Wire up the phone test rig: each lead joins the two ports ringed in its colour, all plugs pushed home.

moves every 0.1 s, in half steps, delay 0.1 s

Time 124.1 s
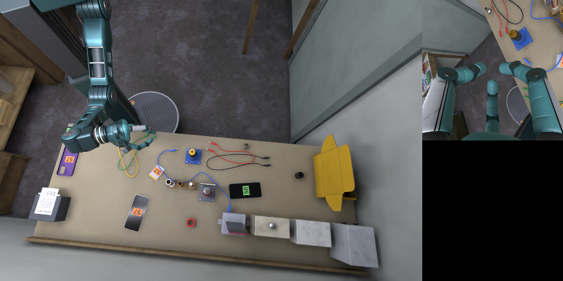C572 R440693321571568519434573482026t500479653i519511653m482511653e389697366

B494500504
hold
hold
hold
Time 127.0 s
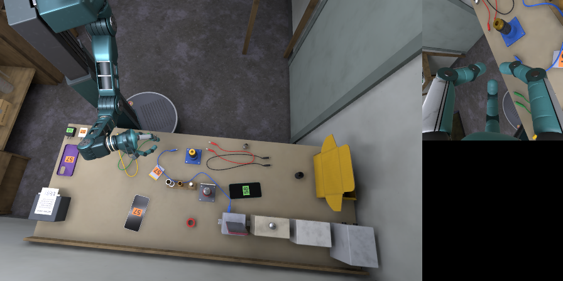C572 R439718321570568520434573481026t500479653i519511653m482511653e386719367

R502590500500502500500
R502594502500502500500
R502590502
R504578502500502500500
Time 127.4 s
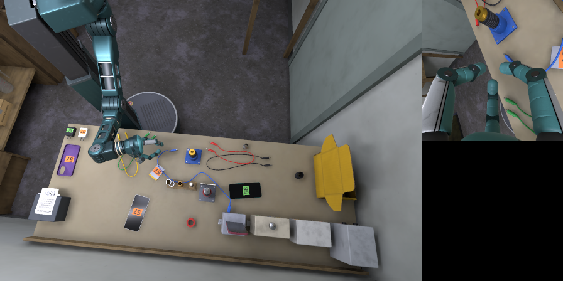C572 R439737321571568519434573483026t500479653i519511653m482511653e386726372

R508564504
R508546502
R506530502
hold
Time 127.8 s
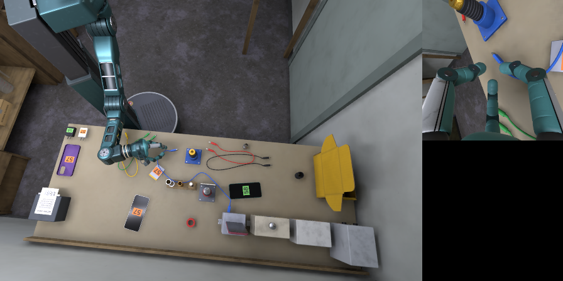C572 R441751322571568518434573483026t500479653i519511653m482511653e387730374

R502504502
R500500500
hold
R500500500
R506504502
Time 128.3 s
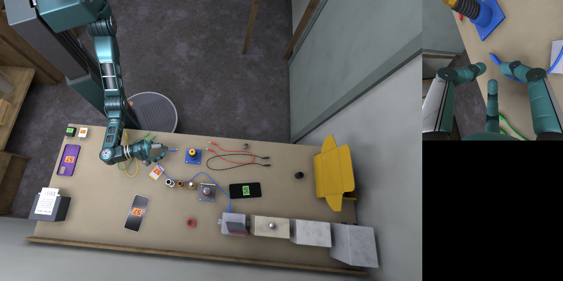C572 R441753322571568518434573483026t500479653i519511653m482511653e387730374

R514512504
R526522505
R534530507500500498500
R532530507
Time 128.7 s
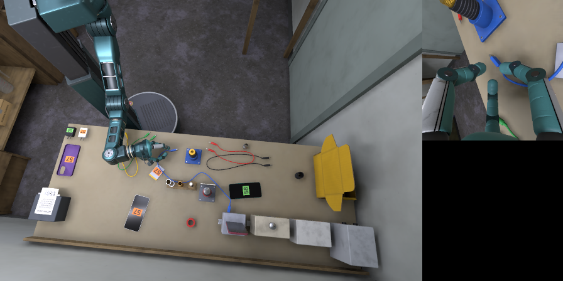C572 R444755323571568518434573483026t500479653i519511653m482511653e389730375

R524524507
R514520504
R508518502
R504514502
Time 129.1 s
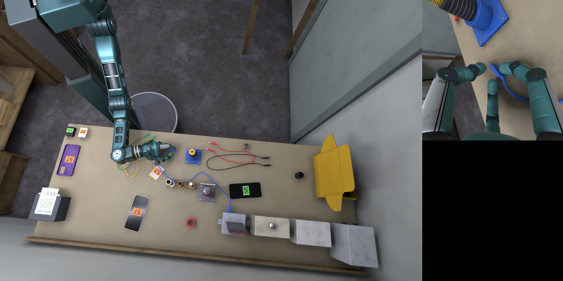C572 R450761324572567519435574483026t500479653i519511653m482511653e391731376

R502514502
hold
R500506500
hold
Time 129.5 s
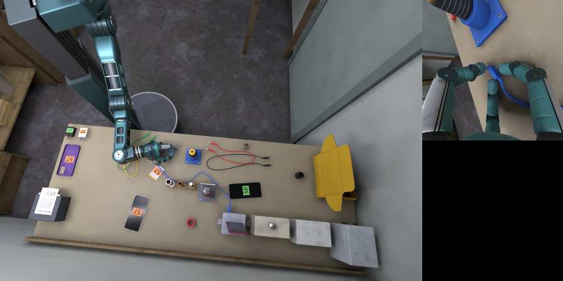C572 R450763324572567518435574483025t500479653i518510652m483510652e392731376

hold
Rt500505500i496498500m504498500
Ri492495500
Rt500505500i496498500m504498500
Rt500505500i496498500m504498500
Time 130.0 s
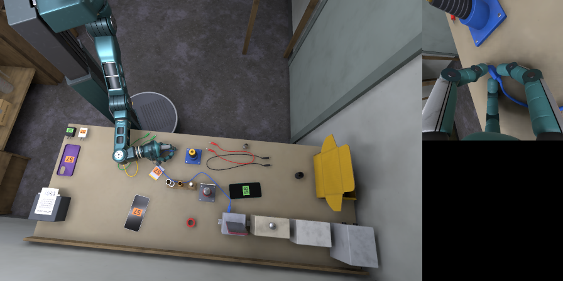C572 R450763324572567518435574483015t500483653i513507652m486508652e392731376

Rt500505500i497498500m503498501
Rt500502499i498499499m501500499
Rt500504498i495497497m504497497
Rt500506496i492495495m507496495
R500496500t500505497
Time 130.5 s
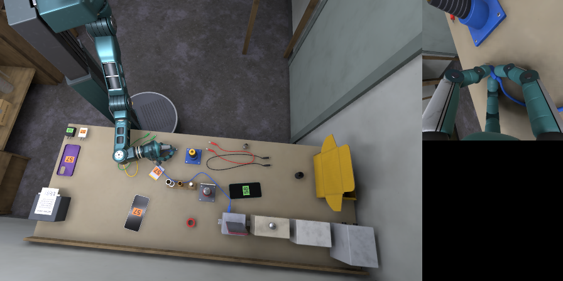C572 R450764324572567518435574483008t500488652i510506652m489506651e392731376

R500490500t500505498m507496497
R500480500t500503499
R500474500
R500472500i492496496m507496496
